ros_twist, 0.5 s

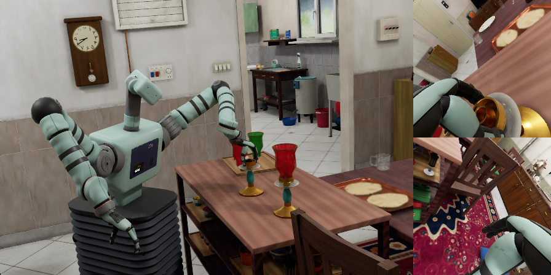R 353 -437 83, -9 2 -100, 100 1 -9, 81, tips 13 -10 103, 18 89 104, 3 90 105. L 476 280 142, 0 0 -100, -44 -90 0, 50, tips 16 -8 105, 18 -70 105, 4 -71 105. Base. Camera 1194 -1358 683, -48 85 -23, 88 47 -9

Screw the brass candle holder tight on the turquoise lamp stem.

right_twist: {linear: {x: -0.001, y: 0.000, z: 0.000}, angular: {x: 0.00, y: 0.00, z: 0.00}}
right_gripper: {position: 0.081}
right_thumb: {thumb_x: 0.000, thumb_y: 0.000, thumb_z: 0.000}
right_index: {index_x: 0.000, index_y: 0.000, index_z: 0.000}
right_middle: {middle_x: 0.000, middle_y: 0.000, middle_z: 0.000}
left_twist: {linear: {x: -0.001, y: -0.004, z: 0.001}, angular: {x: 0.00, y: 0.00, z: -1.74}}
left_gripper: {position: 0.034}
left_thumb: {thumb_x: 0.007, thumb_y: -0.049, thumb_z: -0.027}
left_index: {index_x: -0.001, index_y: 0.036, index_z: -0.013}
left_middle: {middle_x: 0.000, middle_y: 0.019, middle_z: -0.006}
cmd_vel: {linear: {x: 0.000, y: 0.000}, angular: {z: 0.000}}
